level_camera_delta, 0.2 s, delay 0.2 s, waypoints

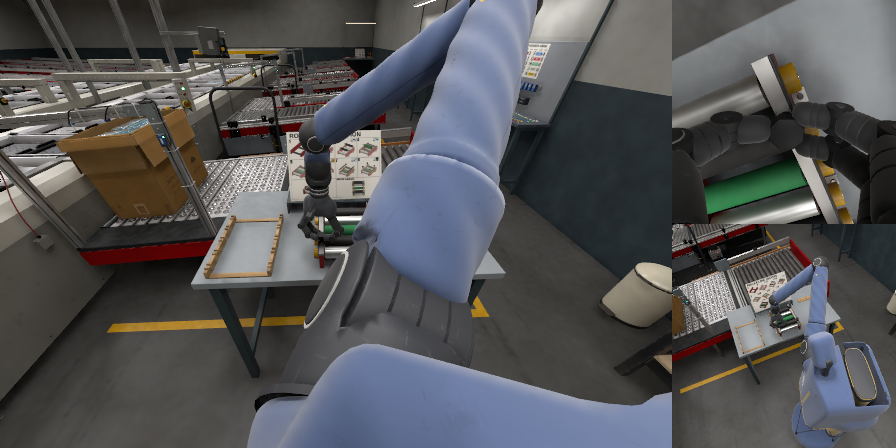R -52 557 656, 0 100 -1, -92 1 40, 17, tips 0 -21 157, 15 16 159, -15 20 159. Base. Head -74 37. Camera 652, 0 60 80, 100 0 0

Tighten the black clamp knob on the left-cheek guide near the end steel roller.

R499499501500503500506t500496500i500504500m500504500 B500500499 E504501
